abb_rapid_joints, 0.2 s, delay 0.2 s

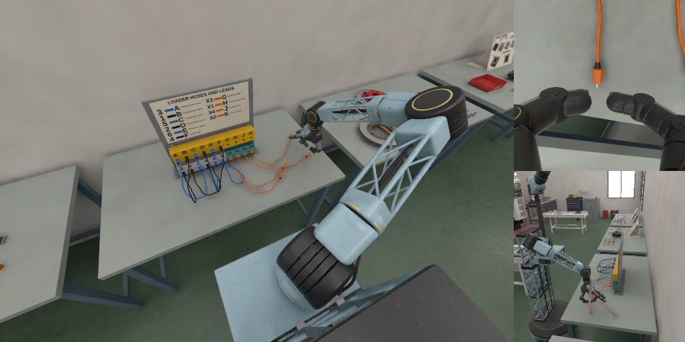R joints 75 65 58 99 -76 53 0, 642 -449 92, 10 -13 -99, 96 26 7, 15, tips 0 -21 157, 30 125 157, 0 18 160, -30 125 157. Torso joints 619. Base. Camera 9 172 915, 57 -25 -78, -41 -91 0
MoveAbsJ [75.0,65.0,57.7,98.7,-76.1,52.9,0.2], vmax, fine, tool0;
g_MoveTo 15.0;
Set_thumb [0.0,-20.6,157.5];
Set_index [30.3,124.7,157.0];
Set_middle [0.0,17.7,159.6];
Set_ring [-30.3,124.8,156.7];
Set_torso [619.4];
Set_base [0.0,0.0,0.0];

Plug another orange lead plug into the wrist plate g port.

MoveAbsJ [74.0,67.4,56.2,97.9,-79.1,51.7,0.5], vmax, fine, tool0;
g_MoveTo 14.8;
Set_thumb [0.0,-20.5,157.5];
Set_index [30.3,124.2,157.3];
Set_middle [0.0,18.1,159.4];
Set_ring [-30.3,125.0,156.5];
Set_base [0.1,0.0,0.0];
